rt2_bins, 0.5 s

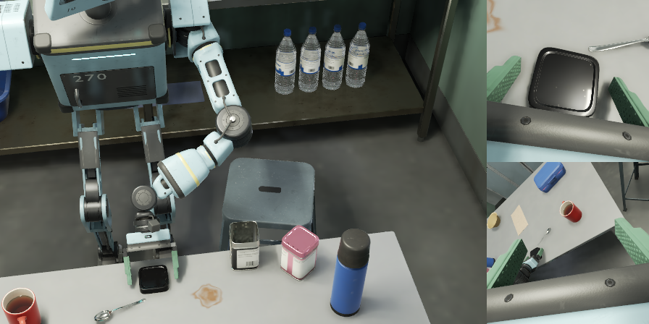R 396 -369 425, 82 10 -57, -16 -91 -39, 110. L 651 71 19, 76 1 -66, 0 -100 -1, 110. Camera 1875 111 1599, -71 11 -69, 15 99 0

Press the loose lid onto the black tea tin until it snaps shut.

0 128 128 128 128 128 128 0 127 128 127 128 128 128 95
